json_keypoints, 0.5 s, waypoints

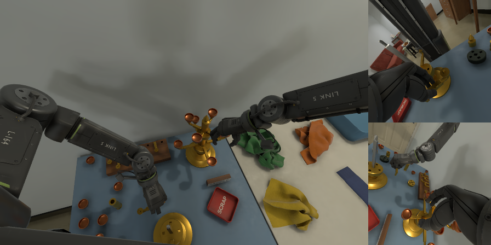R 434 -100 288, 0 0 -100, 14 99 0, 40, tips 13 13 104, 20 66 106, 5 66 105, -9 34 56, -18 33 50. L 251 125 130, -3 4 -100, 84 54 0, 8, tips 12 -29 105, 20 -50 105, 5 -49 105, -9 -35 47, -18 -36 43. Base. Head 5 53. Camera 129 6 793, 60 5 -80, 9 -100 0
{"right": {"points": [434.4, -100.5, 408.1, 429.5, -130.2, 288.1, 438.2, -70.5, 288.2], "thumb": [13.1, 12.8, 104.5], "index": [19.7, 65.7, 105.7], "middle": [4.8, 65.7, 105.4], "ring": [-8.6, 33.5, 55.5], "little": [-18.2, 33.1, 49.9]}, "left": {"points": [254.3, 120.2, 250.3, 262.8, 132.7, 130.5, 239.6, 118.0, 130.5], "thumb": [12.4, -29.5, 104.5], "index": [19.9, -49.8, 105.1], "middle": [5.3, -49.4, 105.4], "ring": [-8.7, -35.1, 47.2], "little": [-18.3, -35.5, 42.6]}, "base": [0.0, 0.0, 0.000], "head": [0.088, 0.924]}

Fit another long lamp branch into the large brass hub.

{"right": {"points": [434.4, -100.7, 408.1, 429.4, -130.1, 288.0, 438.1, -70.8, 288.1], "thumb": [13.2, 13.3, 104.5], "middle": [4.8, 65.8, 105.4], "ring": [-8.7, 33.4, 55.5], "little": [-18.0, 33.1, 50.0]}, "left": {"points": [166.5, 107.8, 276.1, 174.1, 116.9, 156.3, 154.7, 112.2, 156.3], "thumb": [12.7, -41.5, 100.5], "index": [19.0, -44.8, 103.4], "middle": [4.4, -42.3, 102.4], "ring": [-8.8, -35.2, 47.0], "little": [-18.0, -35.6, 42.7]}, "base": [0.1, 0.0, 0.000], "head": [0.085, 0.924]}
